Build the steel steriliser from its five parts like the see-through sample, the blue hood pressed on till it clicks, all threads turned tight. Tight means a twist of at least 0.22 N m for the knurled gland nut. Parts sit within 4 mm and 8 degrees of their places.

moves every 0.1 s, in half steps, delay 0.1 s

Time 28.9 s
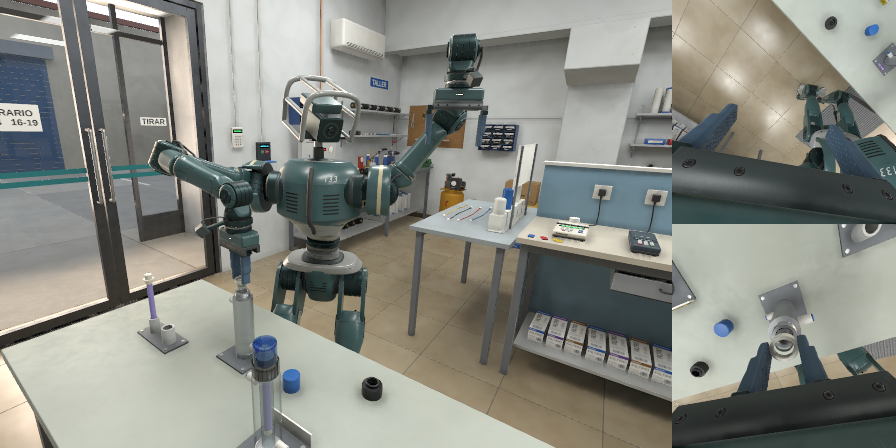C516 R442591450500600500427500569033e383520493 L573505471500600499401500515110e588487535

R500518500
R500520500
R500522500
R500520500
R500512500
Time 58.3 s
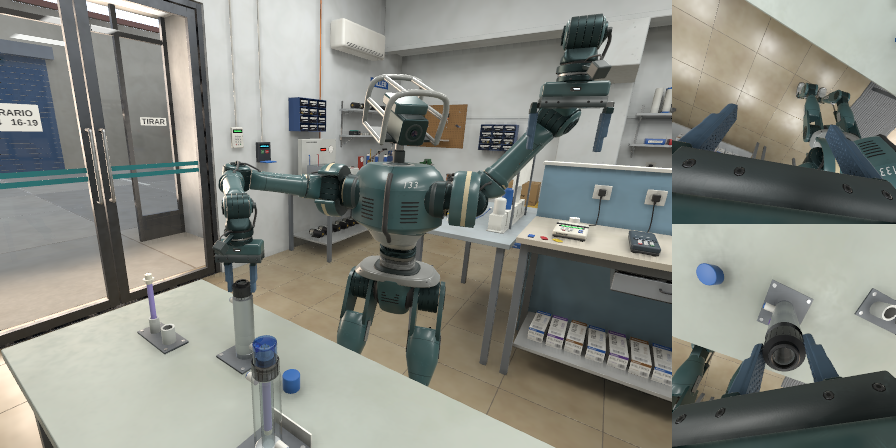C516 R443597450500600500400500499046e421536521 L618505435500600499407500537110e648487493

R502500500500606500500e502492498
R502500500500608500500
R502500500500608500500
R502500500500610500500
R502500500500610500500e502490500
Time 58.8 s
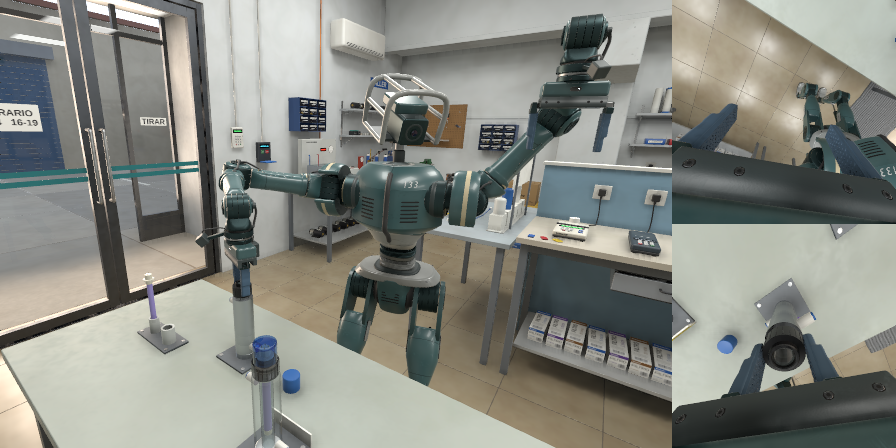C516 R443597450500600499453501588046e422535521 L618505435500600499407500537110e648487493

R502500500500610500500
R504500500500610500500
R504500500500608498500
R504500498500608498500e504490496
R502500498500608500500
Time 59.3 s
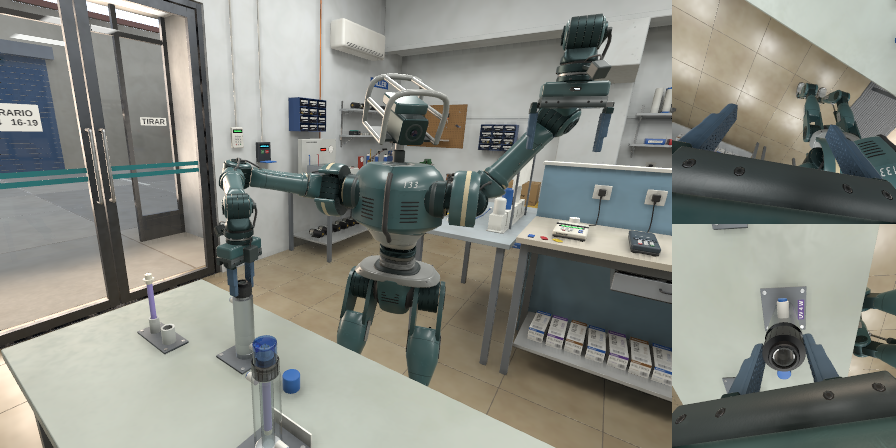C516 R443598450500600499553500585046e422534521 L618505435500600499407500537110e648487493

R502500498500608500500
R502498498500608500500
R502498498500610498500e504490496
R502498498500610498500
R502498498500608500500
